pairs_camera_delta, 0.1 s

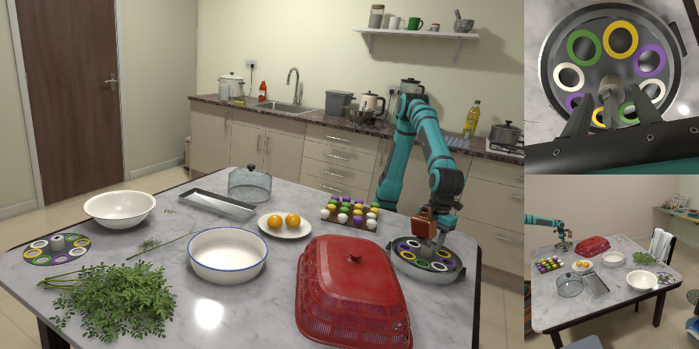R 561 232 1159, -8 94 34, 58 32 -75, 52. Base. Camera 654, 9 -94 -34

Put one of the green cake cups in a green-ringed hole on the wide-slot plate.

position x=+3 y=-56 z=-16
